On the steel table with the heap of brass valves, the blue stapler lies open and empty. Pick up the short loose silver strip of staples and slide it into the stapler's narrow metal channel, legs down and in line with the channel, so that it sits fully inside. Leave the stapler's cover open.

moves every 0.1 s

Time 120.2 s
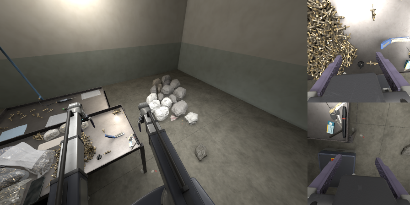C537 R482680390500600500587500549080e491617367 L361680390500600500587500549080e373617368

R500499500500500500460 L500499499
R493499505501498502460 L503499495
R483499514503496504460 L507499487
R471498524504493506500 L511499478
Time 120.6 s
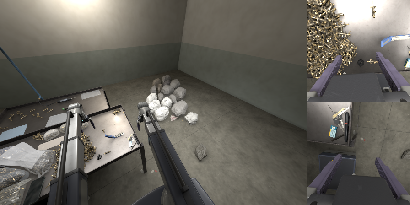C537 R479680393497600502586501551080e489617368 L362680387500600500587500549080e375617366

R461497531505490508500 L514499471
R457496534506489509462 L515499467
R455495534507488510500 L516499466
R455494533507488510500 L516499467
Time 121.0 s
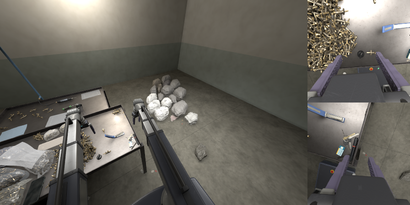C537 R462679407484598508576507565044e481617379 L368680374500600500587500549080e381617352

R455493532506489510500 L517499467
R456492531506489510500 L516499467
R455491530507489510500 L516499467
R455490528507489510500 L516499467
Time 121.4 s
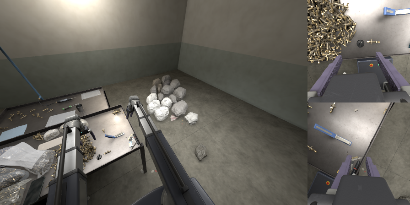C537 R440676423467593514561510579033e472617390 L376680359500600500587500549080e388617339

R455489527506489510500 L516499467
R455488526506489510500 L516499467
R456488525507489510500 L516499467
R456487524507488510500 L516499467
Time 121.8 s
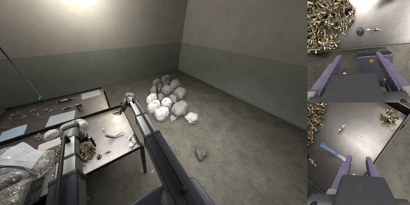C537 R423672433453587515548510587033e463617400 L382680346500600500587500549080e395617325

R456486523507488510500 L516499467
R457485522506489510500 L516499467
R457484520506489510500 L516499467
R458484519506489510500 L516499467
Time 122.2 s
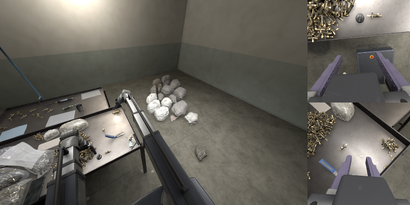C537 R402666443438577513529507596033e454617411 L390680331500600500587500549080e402617311

R459483518507489510500 L516499467
R464484516506490509500 L515499470
R470486512505491508500 L513499474
R478489509504494506500 L509499481
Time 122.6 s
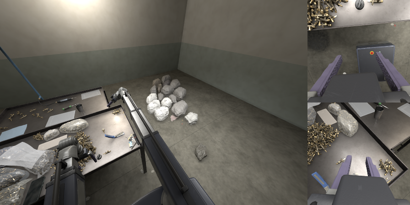C537 R387660450427568509514501599033e445617421 L395680319500600500587500549080e408617298

R486492505502496504500 L506499488
R493495502501498502500 L503499494
hold
hold
hold
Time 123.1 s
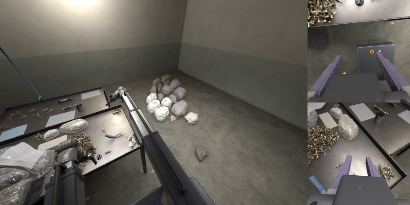C537 R385659451425566509512500599033e443617423 L396680316500600500587500549080e410617295

hold
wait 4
R501501499 L501501499
R501505499e501507500 L501506499e501507500
R501511500e500512500 L500511500e500512500
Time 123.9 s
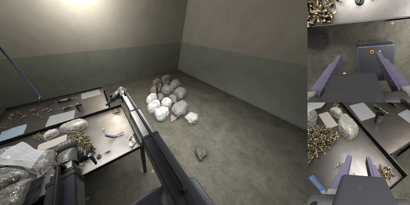C537 R385659451425566509512500599033e443617423 L397680316500600500587500549080e410617295

R500515500e500517501 L500516500e500517500
R500519500e500520501 L500520500e500520500
R500523499e499522500 L501523499e500522500
R500527499e497523501 L500527499e500523500
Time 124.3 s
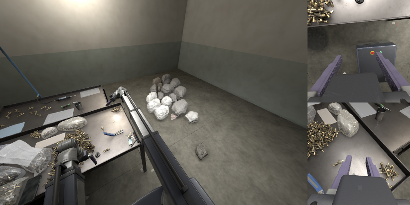C537 R385659451426566509512500599033e443616423 L397680316500600500587500549080e410616295

R500528500e497523501 L500528500e500523500
R501526500e498522501 L500528500e500522500
R501524500e500522500 L501528500e500522500
R500525499e499522500 L501529499e500522500
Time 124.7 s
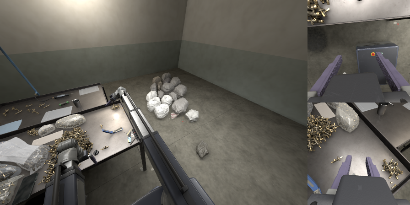C537 R385660451427567509512500599033e443616423 L397680317500600500587500549080e410616295

R500525499e499522500 L500529499e500522500
R500524499e499522500 L500528500e500522500
R500524500e500522501 L500528500e500522500
R500524500e500522501 L500528500e500522500
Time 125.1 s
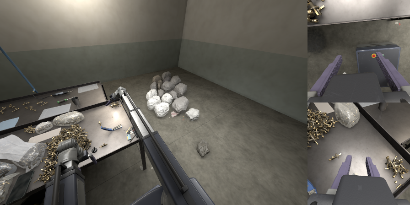C537 R385660451427567509512500599033e443616423 L397680317500600500587500549080e410616295

R501524500e500522501 L500528499e500522500
R501524499e500522500 L500528499e500522500
R500524500e500522500 L501528500e500522500
R500525500e499522501 L500529500e500522500
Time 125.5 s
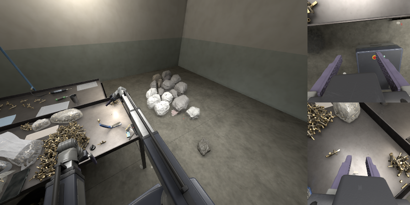C537 R385660451427567509512500599033e443616423 L397680317500600500587500549080e410616295

R500524500e499522500 L500528500e500522500
R500525499e500523500 L500528499e500523500
R500525499e500523500 L501528499e500523500
R500524499e500522500 L500527500e500522500
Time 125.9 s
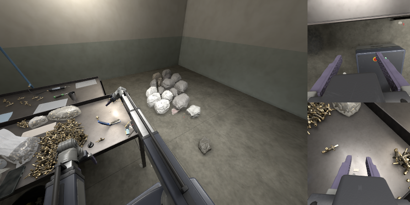C537 R385660451427568508512500599033e442616423 L397680316500600500587500549080e410616295

R501524500e500522500 L500528500e500522501
R501524500e500522501 L500528500e500522500
R500523500e500522501 L501527499e500522500
R500521500e501522500 L500525500e500522500
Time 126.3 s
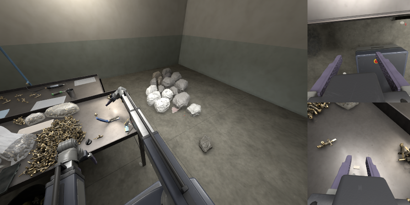C537 R385660451426567509512500599033e443617423 L397680316500600500587500549080e410617295

R500517500e503521500 L500520500e500521500
R501512499e502515500 L500514500e500515500
R501505499e501507500 L501506499e500507500
hold
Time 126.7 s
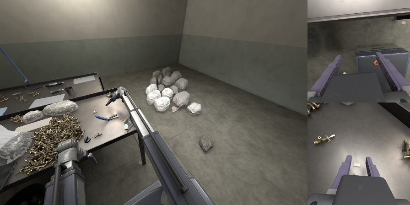C537 R385659451425566509512500599033e443617423 L397680316500600500587500549080e410617295

L500499500
R500499500
hold
hold
R500503499500499497500
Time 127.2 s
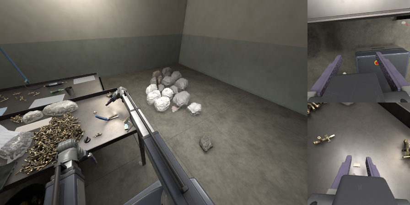C537 R385659451425566509512500599033e443617423 L397680317500600500587500549080e410617296

R499508498500499494500
R499511498499499492500
R499512498499499491500
R499511499499500492500
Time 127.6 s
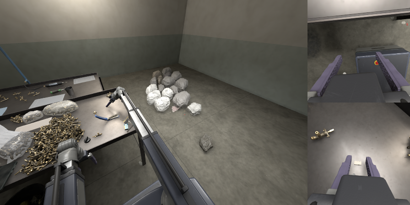C537 R385663450433573507510500599033e439617424 L397680317500600500587500549080e410617296

R500508499499500493500
R501505499499500495500
R500503500500500497500
R500501500
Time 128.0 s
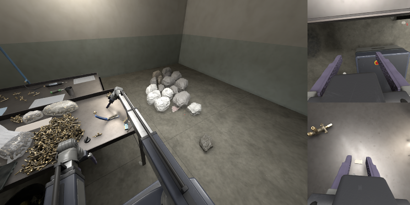C537 R384666450438578506510501599033e436617424 L397680317500600500587500549080e410617295

hold
hold
R500498499500500500482
hold
R500499500
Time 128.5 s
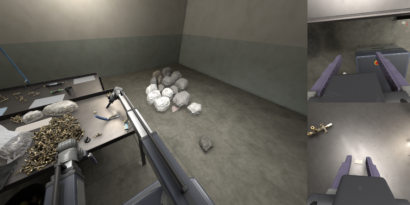C537 R384667450438579506510500599033e435617424 L397680317500600500587500549080e410617296

hold
hold
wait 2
R501498499500500500496
hold
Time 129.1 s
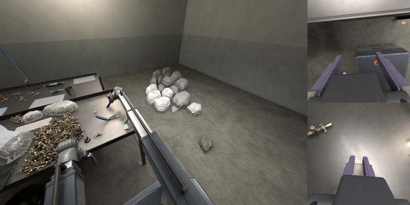C537 R384667450439579506510500599018e435617424 L397680317500600500587500549080e410617296

hold
R500499500
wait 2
R500496500 L500497499
R500491500e500492500 L500491499e500492500
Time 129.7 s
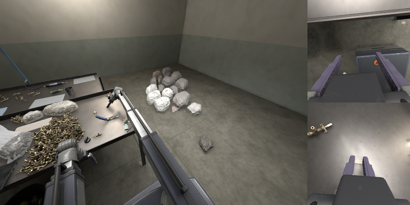C537 R384667450439579506510500599018e435618424 L396680316500600500587500549080e410618295

R500486500e500487500 L500486500e500487500
R500486499e500487500 L501486500e500487500
R500491499e500493500 L501492500e500493500
hold
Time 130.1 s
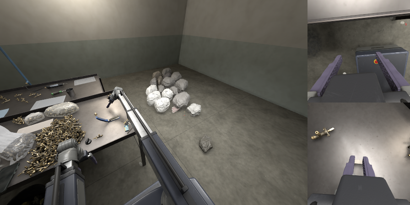C537 R384667450439579506510500599018e435617424 L397680317500600500587500549080e410617295

hold
R505491495501504506500
R509483489503508511500
R513480483504511512500
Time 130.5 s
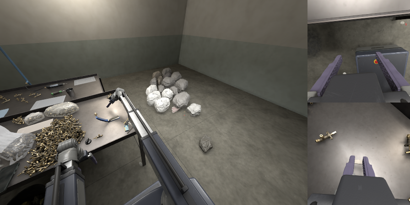C537 R387663447432572513518499598018e440617419 L397680317500600500587500549080e410617295

R514481481505514510500
R515488480504515506500
R514494479503515502500
R514498479502515500500
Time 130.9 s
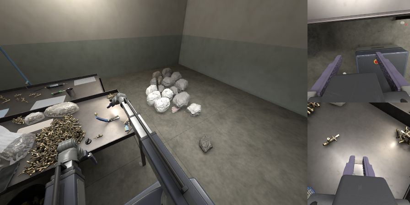C537 R393659439432566532539496592018e448617399 L397680317500600500587500549080e410617296

R514499479502515499500
R515500479502515498500
R514500479502515498500
R514499479502515498500
